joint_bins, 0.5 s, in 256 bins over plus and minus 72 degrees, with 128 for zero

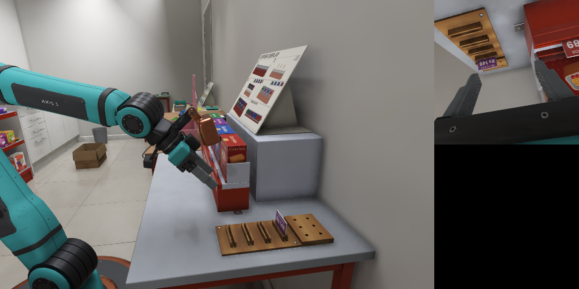R joints 3 -30 132 18 37 -26, 498 19 142, 66 15 -73, -22 98 0, 76. Camera 563 -544 399, -8 95 -29, 100 7 -2

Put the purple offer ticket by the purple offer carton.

132 151 120 140 117 112 183
